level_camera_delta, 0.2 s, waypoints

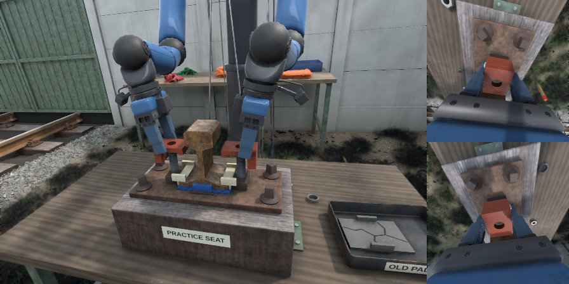R -138 236 554, 20 98 -6, 25 0 97, 56. L 61 236 502, -20 98 5, -25 0 -97, 56. Base. Camera 486, -3 40 92, 100 7 0

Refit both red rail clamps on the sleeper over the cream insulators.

R499504501500501500490 L501505500500501500490 B500500500
